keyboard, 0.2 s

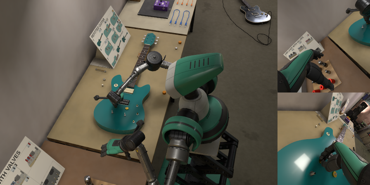R -185 1337 1128, -2 100 2, 3 -2 100, 0, tips 10 40 122, 23 51 124, 6 57 125, -10 43 57, -22 41 51. L -131 1142 667, 0 100 0, 93 0 -36, 96, tips 15 12 123, 21 -106 124, 4 -106 125, -13 -107 122, -28 -104 102. Base. Camera 1400, -2 74 68, 100 3 0

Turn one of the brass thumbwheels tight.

R> r2
